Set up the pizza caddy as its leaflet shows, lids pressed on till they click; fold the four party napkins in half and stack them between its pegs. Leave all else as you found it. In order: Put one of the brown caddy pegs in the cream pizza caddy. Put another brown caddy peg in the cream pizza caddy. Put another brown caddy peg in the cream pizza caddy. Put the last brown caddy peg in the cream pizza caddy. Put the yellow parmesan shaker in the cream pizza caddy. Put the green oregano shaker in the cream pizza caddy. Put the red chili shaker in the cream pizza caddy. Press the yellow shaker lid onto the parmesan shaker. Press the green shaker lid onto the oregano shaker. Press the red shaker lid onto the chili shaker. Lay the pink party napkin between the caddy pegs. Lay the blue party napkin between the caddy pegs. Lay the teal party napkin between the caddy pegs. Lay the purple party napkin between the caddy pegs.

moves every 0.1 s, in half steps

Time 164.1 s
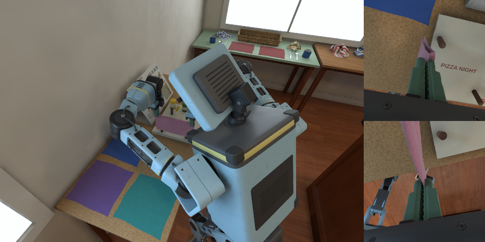C544 R519681434500600500533500595002e582622479 L467682454500600500533500594002e445628380

B531465500
B530466500
B528467500
B526469500
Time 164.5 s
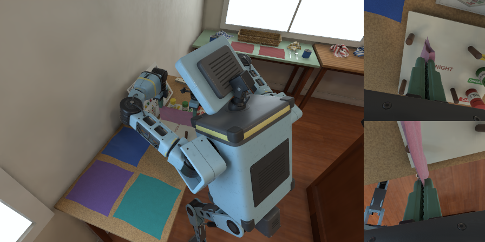C544 R523681454500600500533500594002e586622499 L472682474500600500533500594002e450628400

B524473500
B521477500
B516481499
B512486499
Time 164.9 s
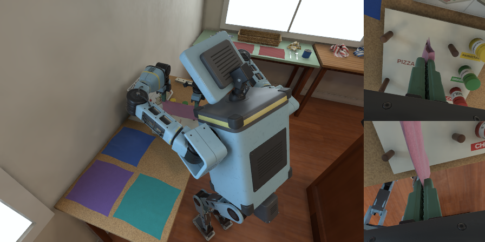C544 R526681467500600500533500594002e589622513 L475682487500600500533500594002e453628414

B507492500
B503497501
hold
hold
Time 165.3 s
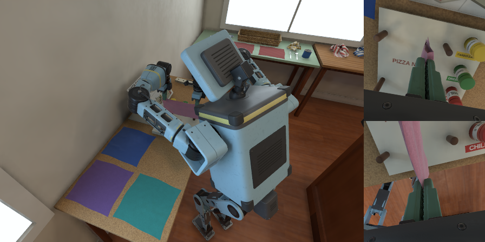C544 R527681471500600500533500594002e590622516 L476682490500600500533500594002e453628417

hold
hold
hold
hold
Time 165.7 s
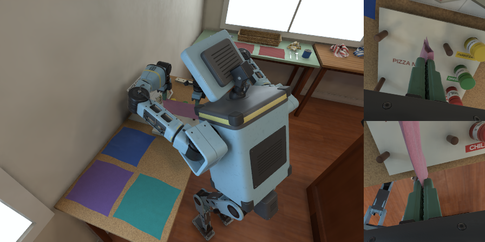C544 R527681471500600500533500594002e590622516 L476682490500600500533500594002e453628417

hold
hold
hold
hold
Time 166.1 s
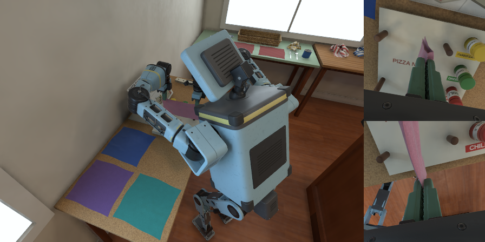C544 R527681471500600500533500594002e590622516 L476682490500600500533500594002e453628417

hold
hold
hold
hold
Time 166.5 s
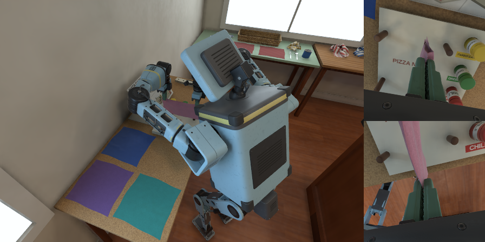C544 R527681471500600500533500594002e590622516 L476682490500600500533500594002e453628417

hold
hold
hold
hold
